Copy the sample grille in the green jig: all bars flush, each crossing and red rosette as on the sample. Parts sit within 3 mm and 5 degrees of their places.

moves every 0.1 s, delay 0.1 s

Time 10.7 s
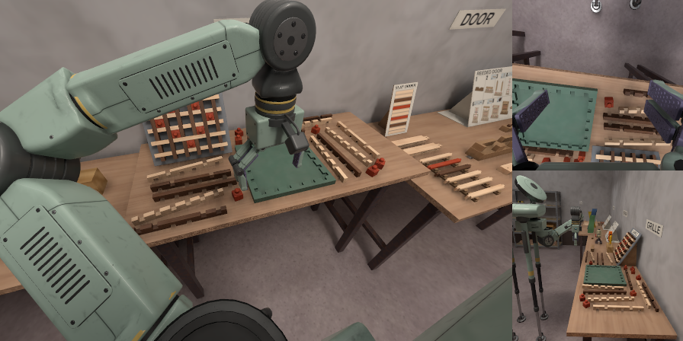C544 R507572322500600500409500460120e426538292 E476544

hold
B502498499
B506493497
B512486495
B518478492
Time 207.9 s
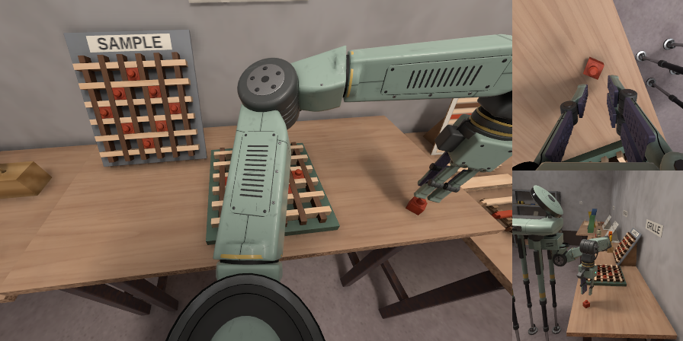C547 R594582313499600499462499408027e507539327 E493547

R502508501
hold
hold
hold
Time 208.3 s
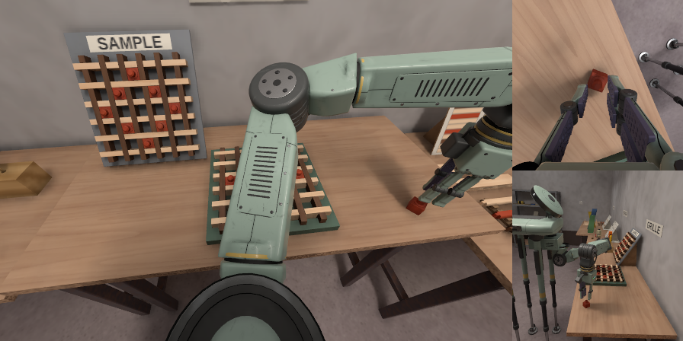C547 R597585313500600500460500408027e510540328 E493547

R500505501
R500509501
R500507501
hold
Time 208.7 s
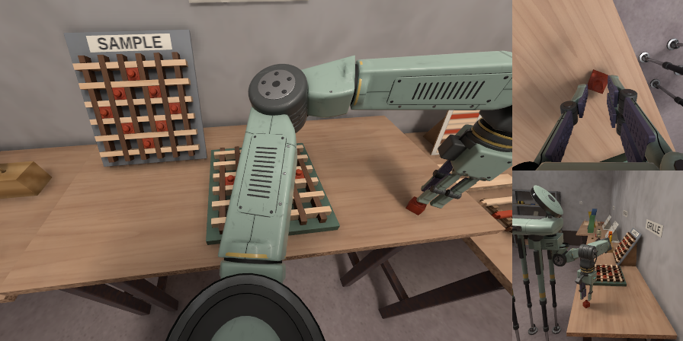C547 R597587313500600500460500408027e509541328 E493547

hold
R500505500
R500510500
R500510500
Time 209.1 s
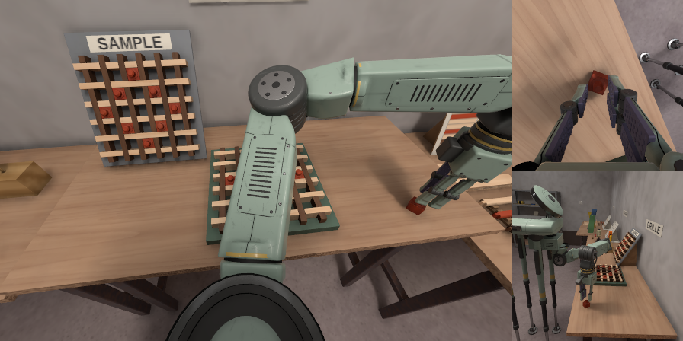C547 R597588313500600500460500408027e509542328 E493547

R500508500
hold
hold
R500500500500500499480
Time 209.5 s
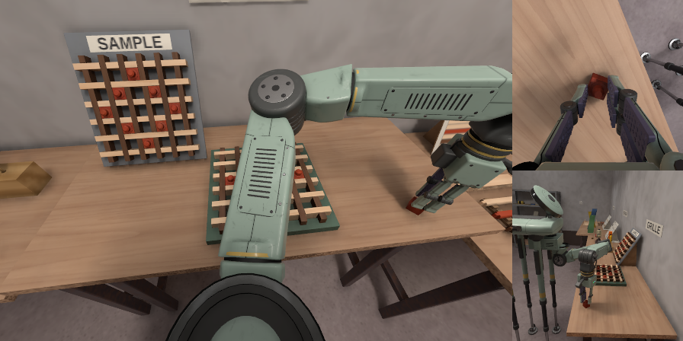C547 R597592313500600500460500408027e509543329 E493547

hold
hold
hold
hold
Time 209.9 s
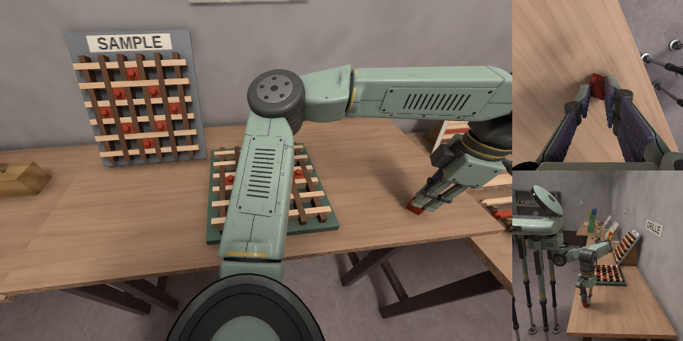C547 R597592313501600500460500408016e509543329 E493547

hold
hold
hold
hold
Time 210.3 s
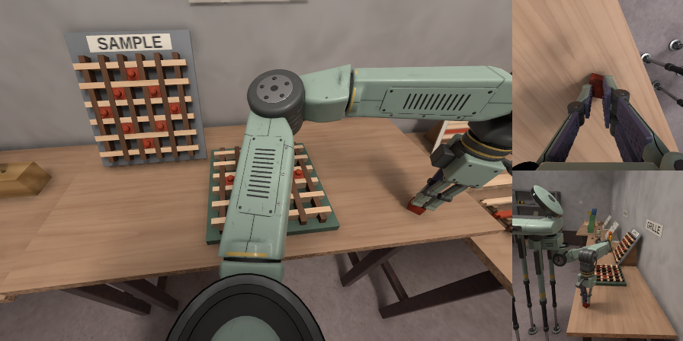C547 R597592313501600500460500408013e509543329 E493547

hold
R500490500
R499479500
R496465499500499500500
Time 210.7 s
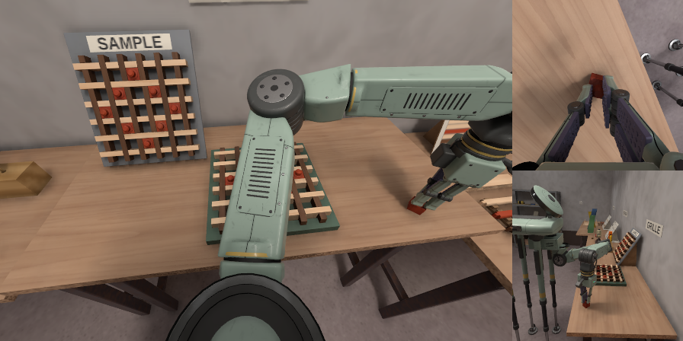C547 R597590313501600500460500408013e509543329 E493547

R488458500500497501500
R468467499500491501500
R449485498500485500500
R439497497499483500500
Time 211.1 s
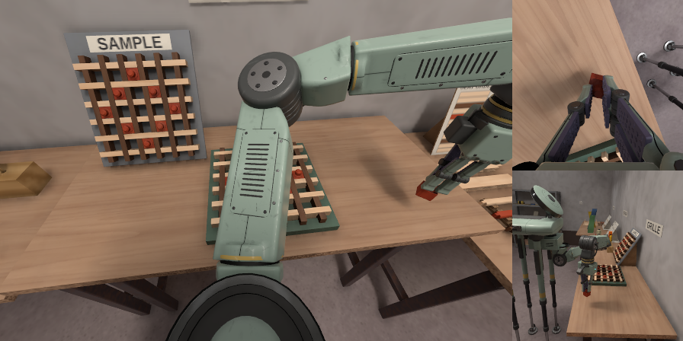C547 R590575313500600501466501406013e503535326 E493547

R436500497499482501500
R436501497499482501500e438503490
R436501497499481501500e438506486
R436501497499481501500
